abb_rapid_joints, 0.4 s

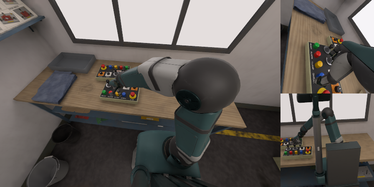R joints -48 12 120 11 0, 391 386 200, 0 0 -100, 67 74 0, 47, tips 16 4 124, 15 89 125, 6 43 74. Torso joints 607. Base. Camera 11 179 747, 57 5 -82, 9 -100 0
MoveAbsJ [-47.6,11.6,120.1,11.1,0.0], vmax, fine, tool0;
g_MoveTo 47.3;
Set_thumb [15.6,3.8,124.4];
Set_index [15.1,89.1,125.2];
Set_middle [6.2,43.1,74.0];
Set_torso [606.9];
Set_base [0.0,0.0,0.0];

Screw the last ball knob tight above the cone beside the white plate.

MoveAbsJ [-48.1,11.0,120.6,11.5,0.3], vmax, fine, tool0;
g_MoveTo 47.1;
Set_thumb [15.5,3.9,124.4];
Set_index [15.1,89.3,125.2];
Set_middle [5.7,43.5,73.6];
Set_base [0.1,0.0,0.0];
